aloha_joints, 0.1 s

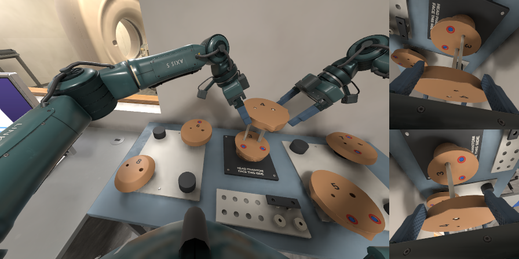R joints 115 65 -106 85 -48 84 -66, 480 -300 224, 2 57 -82, -100 6 1, 96. L joints 98 1 -83 66 -69 71 -28, 485 -162 225, -4 -55 -83, 100 -6 -1, 95. Torso joints 329. Base. Head 0 40. Camera 114 0 459, 76 0 -64, 0 -100 0
[1.716, 0.018, -1.442, 1.160, -1.211, 1.231, -0.494, 0.87, 2.007, 1.127, -1.857, 1.491, -0.840, 1.458, -1.160, 0.87, 0.329, 0.000, 0.000, 0.000, 0.001, 0.701]

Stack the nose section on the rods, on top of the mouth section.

[1.654, 0.028, -1.473, 1.201, -1.250, 1.155, -0.497, 0.86, 1.941, 1.143, -1.876, 1.529, -0.845, 1.373, -1.195, 0.86, 0.330, 0.000, 0.000, 0.000, 0.001, 0.700]
